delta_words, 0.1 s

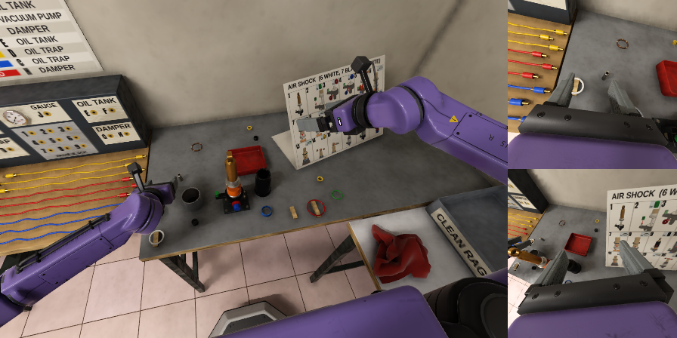R 157 363 440, -49 62 62, 79 0 61, 94. L -281 572 377, -15 60 78, 98 0 19, 64. Base. Camera 651, 0 80 60, 100 0 0

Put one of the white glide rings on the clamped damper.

R right 0 L left 34 down 18 away 11 tipnear 1 B500500500
